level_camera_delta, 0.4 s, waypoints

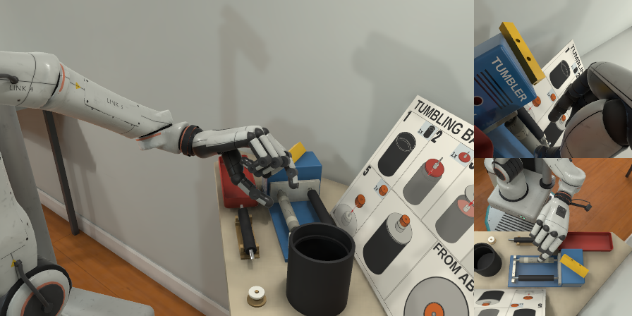R 80 405 688, 58 68 -45, 78 -62 8, 25, tips 21 34 177, 22 98 178, 9 62 105, -14 57 94, -30 56 85. Camera 487, 0 43 90, 100 1 0

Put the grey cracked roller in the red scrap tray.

R511530490500500500492t500506500i500496500m500500500r500500500l500499500
